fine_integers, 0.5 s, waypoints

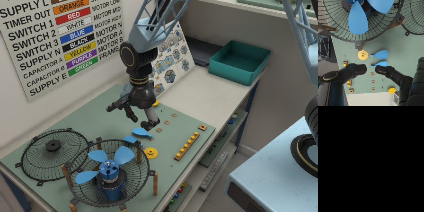R 547 234 165, 3 1 -100, 98 20 3, 20, tips 0 -23 157, 30 124 157, 0 20 160, -30 125 157. Base. Camera -1 584 763, 61 -49 -63, -61 -79 2
54691,23396,16471,19816,24233,424,1973,0,-2262,15742,3034,12442,15722,0,2040,16003,-3034,12462,15710,0,0,0

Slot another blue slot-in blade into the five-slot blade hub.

56484,19011,15189,28110,13439,214,2056,0,-2263,15749,3034,12406,15772,0,2006,16018,-3034,12439,15734,20,7,0
